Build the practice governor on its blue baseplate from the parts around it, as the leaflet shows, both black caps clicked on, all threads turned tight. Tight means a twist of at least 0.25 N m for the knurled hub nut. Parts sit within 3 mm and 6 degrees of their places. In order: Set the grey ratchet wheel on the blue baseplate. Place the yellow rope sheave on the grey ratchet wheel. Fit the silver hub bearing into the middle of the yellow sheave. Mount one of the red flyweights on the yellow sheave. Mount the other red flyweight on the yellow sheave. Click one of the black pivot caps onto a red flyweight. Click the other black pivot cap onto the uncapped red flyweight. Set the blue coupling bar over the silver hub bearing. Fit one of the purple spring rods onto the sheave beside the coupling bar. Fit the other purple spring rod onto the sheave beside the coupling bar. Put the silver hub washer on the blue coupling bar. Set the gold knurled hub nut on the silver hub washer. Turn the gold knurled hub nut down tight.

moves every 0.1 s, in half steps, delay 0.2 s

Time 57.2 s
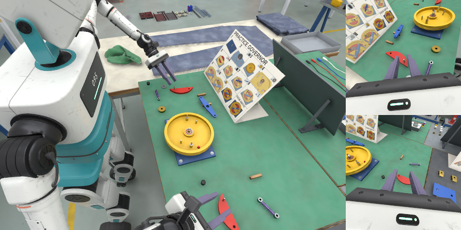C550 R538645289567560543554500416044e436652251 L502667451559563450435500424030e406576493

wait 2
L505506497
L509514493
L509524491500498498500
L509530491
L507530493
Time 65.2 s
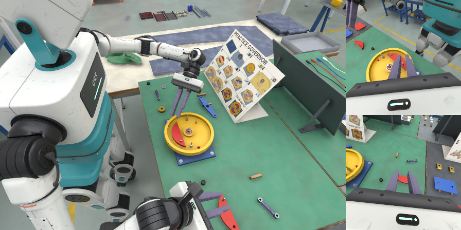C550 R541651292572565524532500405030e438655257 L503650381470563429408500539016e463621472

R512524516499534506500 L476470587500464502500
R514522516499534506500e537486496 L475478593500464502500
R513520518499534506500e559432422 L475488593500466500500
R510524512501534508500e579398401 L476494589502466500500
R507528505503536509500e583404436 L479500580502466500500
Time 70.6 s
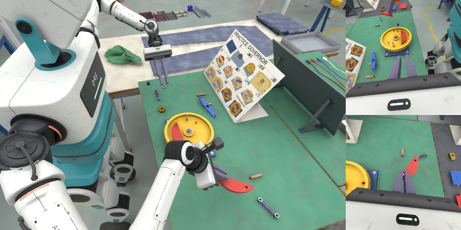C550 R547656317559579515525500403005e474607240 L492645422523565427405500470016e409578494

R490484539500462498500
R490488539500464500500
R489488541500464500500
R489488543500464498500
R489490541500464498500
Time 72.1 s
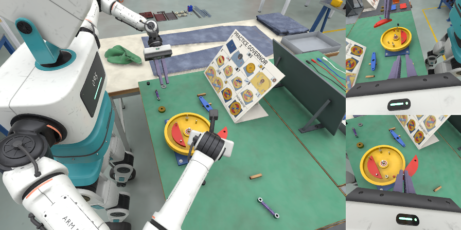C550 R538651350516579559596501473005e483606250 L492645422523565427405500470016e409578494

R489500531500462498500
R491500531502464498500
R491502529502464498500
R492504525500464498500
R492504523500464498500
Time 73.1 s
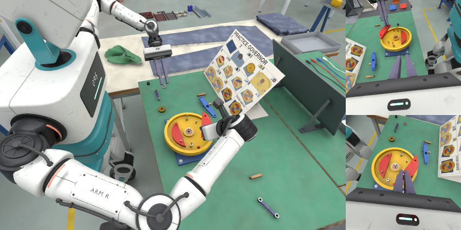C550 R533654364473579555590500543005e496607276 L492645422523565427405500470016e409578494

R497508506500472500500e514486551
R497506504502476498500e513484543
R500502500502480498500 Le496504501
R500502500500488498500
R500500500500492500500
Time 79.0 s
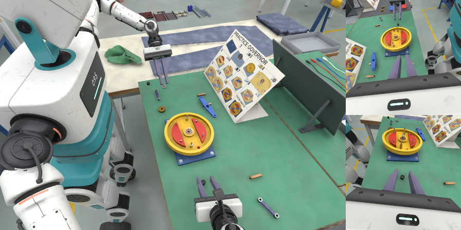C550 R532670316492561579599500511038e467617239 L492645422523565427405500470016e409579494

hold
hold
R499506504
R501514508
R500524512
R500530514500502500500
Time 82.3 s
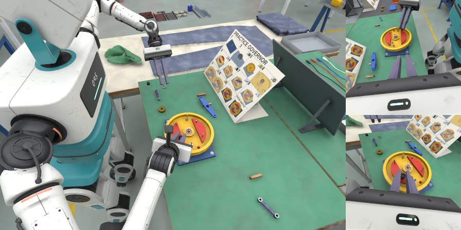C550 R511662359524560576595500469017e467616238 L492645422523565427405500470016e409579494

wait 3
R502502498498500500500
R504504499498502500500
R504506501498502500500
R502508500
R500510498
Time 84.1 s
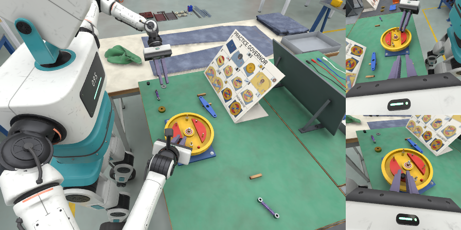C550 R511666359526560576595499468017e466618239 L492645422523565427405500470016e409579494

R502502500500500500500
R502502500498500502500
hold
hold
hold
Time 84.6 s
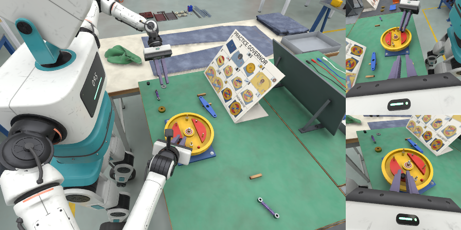C550 R511666359525561575595500469017e467618239 L492645422523565427405500470016e409579494

hold
R500500500
hold
hold
hold
R500500500500500500510
R500502500
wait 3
R502500500
hold
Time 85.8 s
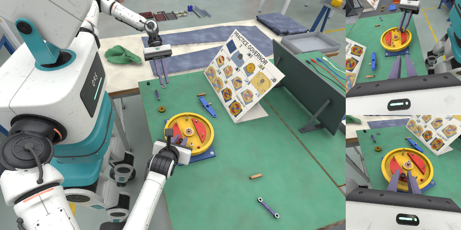C550 R512666359525561575595500469027e467618239 L492645422523565427405500470016e409579494

R500500500
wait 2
R500490500 L494504511500500500522
R502476498498502500500 L484508524
R505454493498508500500 L473516542500498500500
R509436481500516500500 L462524559500496500500
R519432458500522500500 L452530573500496500500
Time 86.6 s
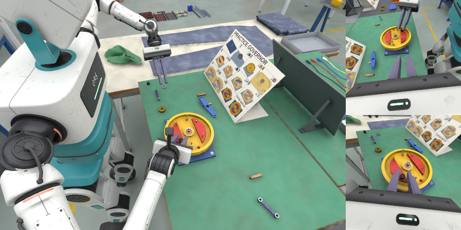C550 R512662359526561574594499467027e467617238 L490646425523565427405500469016e405575493

R529436436500526500500 L448536583500496500500
R537448419502526500500 L446538586500494500500
R541462411502524500500 L446542584500494502500
R541472409500522500500 L448544583502494500500
R544480406500522500500 L451548579502494500500
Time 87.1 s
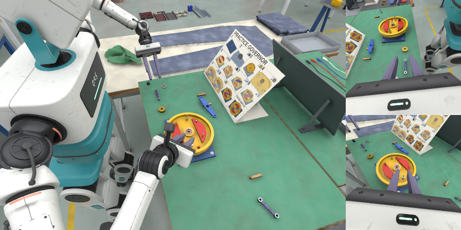C550 R519646342542561567585500447027e456607229 L476655447527564428407500464038e396569489

R544486404500522500500 L457548568500492500500
R544492404500524500500 L467546551500494502500
R542500403500526500500 L481538531502496502500
R542508405498528500500 L492530513502496500500
R532512426500526500500 L497516504
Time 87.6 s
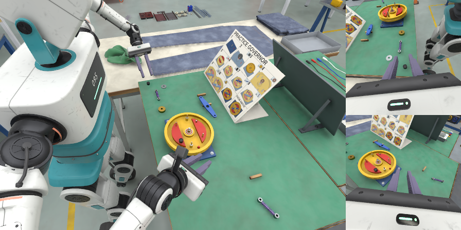C550 R531642316556561556571500430027e442598222 L465668465532564430409499458038e396572490

R522516451500522500500
R512514474498518500500
R504510488500512500500
R500504498
hold
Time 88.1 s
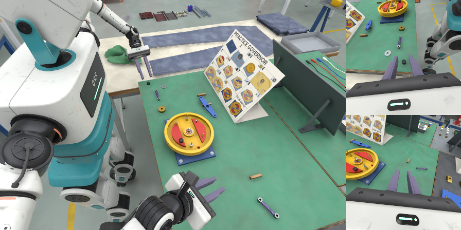C550 R537645301566561544555500417027e438596221 L464671466533564431410500457038e396572490

hold
hold
hold
L502506498
L505514495
L506522491500498500500
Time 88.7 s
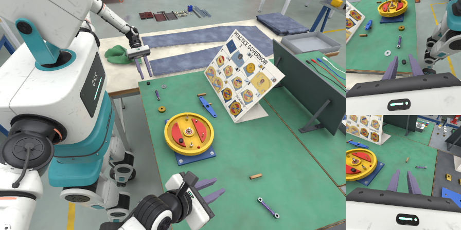C550 R537645301566561543554500416027e438596221 L464671466533564431410500457038e396572490

L506530491
L505528493
L503524496500500500462
L500516498
L500510500
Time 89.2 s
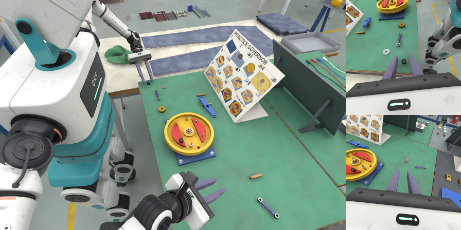C550 R537645301566561543554500416027e438596221 L466678464533564431410500456038e399576492

hold
hold
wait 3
L500490500
L503474496
L511454483
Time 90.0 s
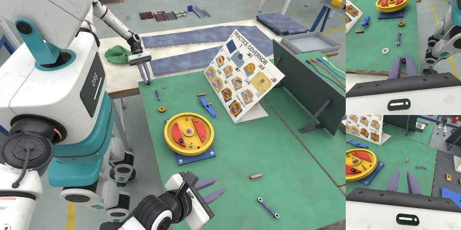C550 R537645301566561543554500416027e438596221 L466679464533564431410500457017e400576492

L521444471
L536444453498502500500
L549450437
L558458428
L561466425
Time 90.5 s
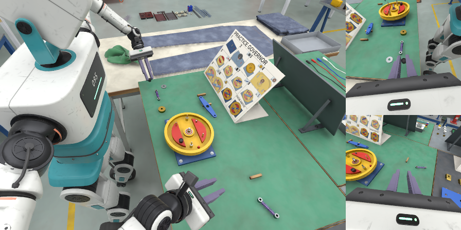C550 R537645301567561543554500416027e438596221 L472666456533564431410500457017e397571490

L561474421
L561480421
L561484421
L563486421
L563488421
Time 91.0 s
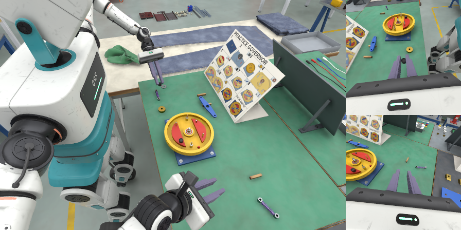C550 R537645301567561543554500416027e438596221 L489658434532564430410500457017e405576493

L563492421500498500500
L563494421
L563496421
L563498421
L563502421e586584471
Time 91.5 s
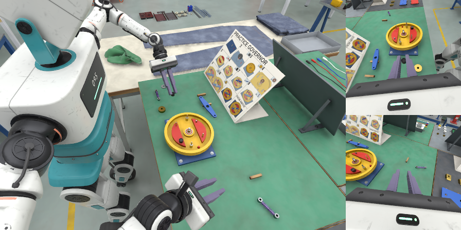C550 R537645301566561543554500416027e438596221 L506656412532564430410499457017e422599494

L563506421e589568464
L563508423
L556512430
L548518439
L533520459
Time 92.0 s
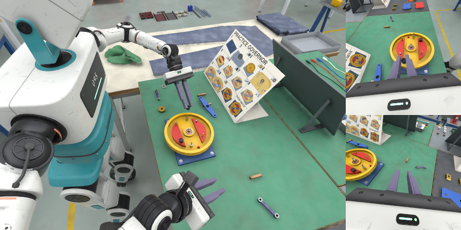C550 R537645301566561543554500416027e438596221 L525657388532564430410499457017e446618484

L518518479
L507514493
L500512498
hold
hold
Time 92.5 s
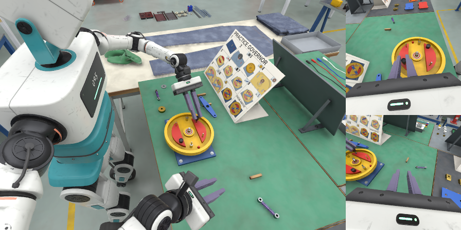C550 R537645301566561543554500416027e438596221 L530661382533564431410500457017e452623479

hold
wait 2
L500502502
L500504502
L500506500502500498500
L500508500
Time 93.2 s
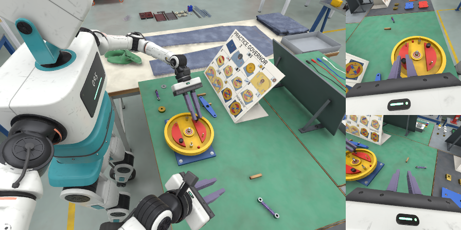C550 R537645301566561543554500416027e438596221 L530662382533564431410500457017e451623479

L500508500500500500500
L500510500
L500510500
L500510500
L500510500
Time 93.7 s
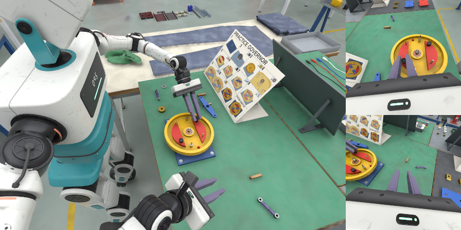C550 R537645301566561543554500416027e438596221 L530664382533564431410500457017e451624478

L500510500
L500510500
L500514502
L500516502
L500518502
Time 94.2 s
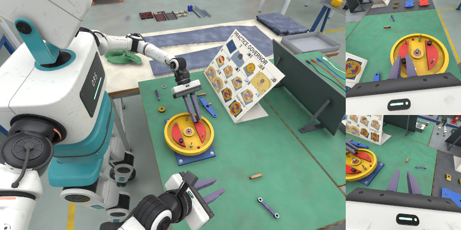C550 R537645301567561543554500416027e438596221 L530666382534564431410501457017e451625478

L500520500
L502502500500500500500
L500502500502500500500
hold
hold
hold
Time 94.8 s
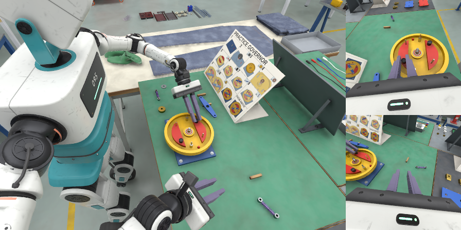C550 R537645301566561543554500416027e438596221 L530666382533564431410500457017e451625478

hold
L500502500502500500510
hold
L500500500500500500500
hold
hold
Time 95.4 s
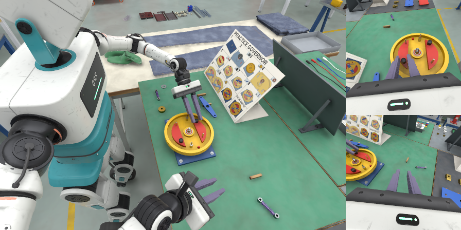C550 R537645301566561543554500416027e438596221 L530666382533564431410500457027e451625478

hold
L500500500
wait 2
L500488500
L501478504502500502523
L512478524506500503500
L525484549510498504500
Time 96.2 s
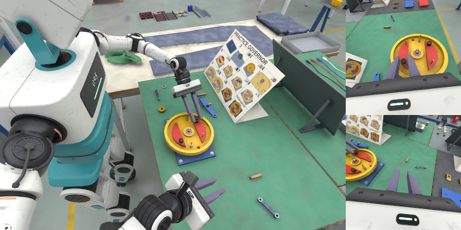C550 R537645301566561543554500416027e438596221 L530663383533565431410500457027e451623478

L537494573510496504500
L545506588510496504500
L546514592510496502500
L545520588510496502500
L538522577510496504500
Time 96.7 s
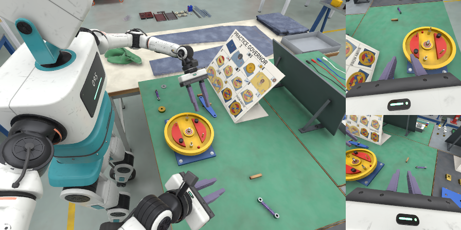C550 R537645301566561543554500416027e438596221 L540663402533571438411501454050e452619480

L531522560510496504500
L520522538508498501500
L511520520508498501500
L503512509
hold
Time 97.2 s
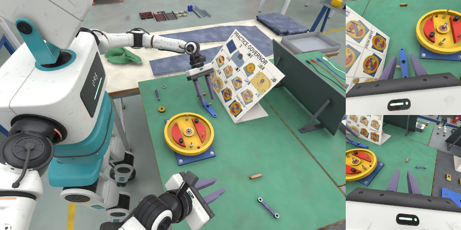C550 R537645301566561543554500416027e438596221 L547669417532577444412502452050e454619479

hold
hold
hold
L502506498
L505514495
L506524491
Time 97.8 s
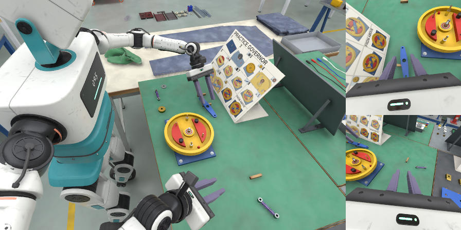C550 R537645301566561543554500416027e438596221 L547670417532577445412503452050e455619479

L505530493500498500500
L503528494
L500524498500500498460
L500516500500500498460
L502510500500500500460
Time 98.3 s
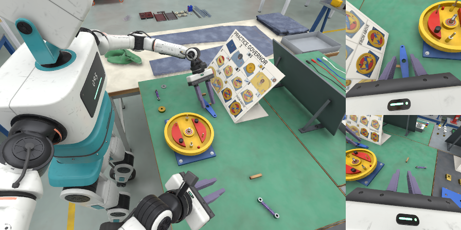C550 R537645301566561543554500416027e438596221 L548677415533577445413503452050e455622477

hold
L500500500500500500460
L500498500500498500470
hold
L500500500
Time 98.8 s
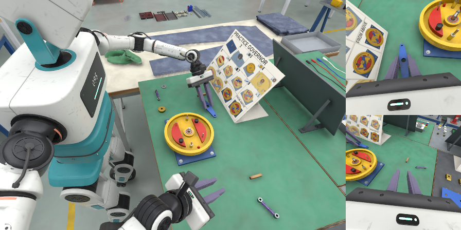C550 R537645301566561543554500416027e438596221 L548678415533577445413503451030e455622477

hold
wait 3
L500488500
L498472498500496500500
L495450491498490500500
L489434480496484499500
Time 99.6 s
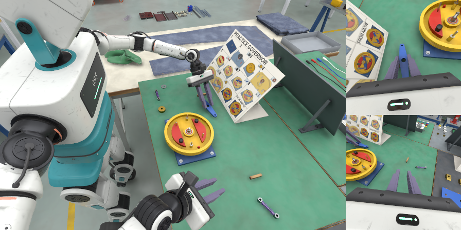C550 R537645301566561543554500416027e438596221 L548674415534577446414503449030e455621478

L476428460494480499500
L465432440494478499500
L457446426494478497500
L452460419494480497500
L449474415494480499500
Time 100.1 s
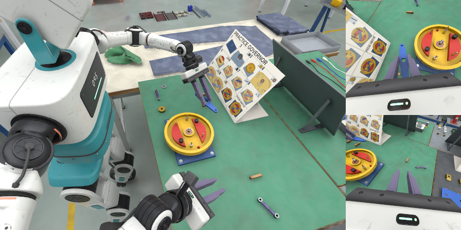C550 R537645301566561543554500416027e438596221 L541658402545574451425502434030e452616482

L447484413494478499500
L449492411494478499500
L451500415494478497500
L455512426494476497500
L465518440495474495500
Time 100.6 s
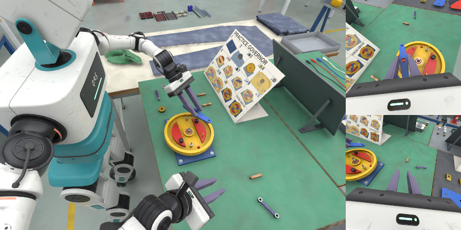C550 R537645301566561543554500416027e438596221 L527654378556571458440501420030e459625473

L479518464496478497500
L492514487498486498500e508520475
L498512498
L500508500
L500506500
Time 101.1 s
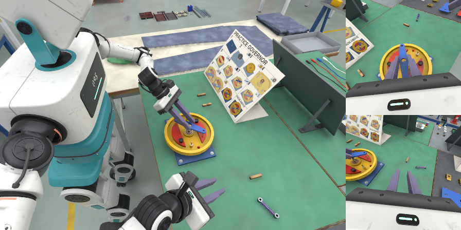C550 R537645301566561543554500416027e438596221 L522658370565568466453500411030e462634463

hold
hold
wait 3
L500502500500498498500
L500506500
L500508500
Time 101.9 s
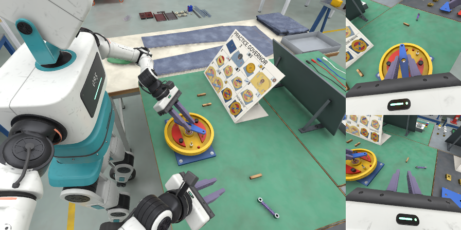C550 R537645301566561543554500416027e438596221 L522659370565568466453500411030e462635463

L500508500
L500510500
L500512500
L500512502
L500510502
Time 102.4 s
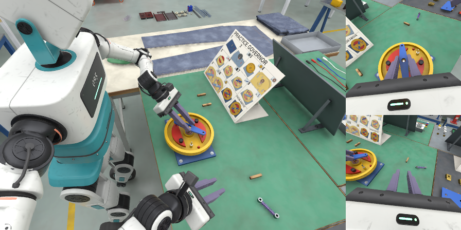C550 R537645301566561543554500416027e438596221 L522661370565568466454500411030e461636463

L500510500
L500510498
L500510500
L500510500
L500510500
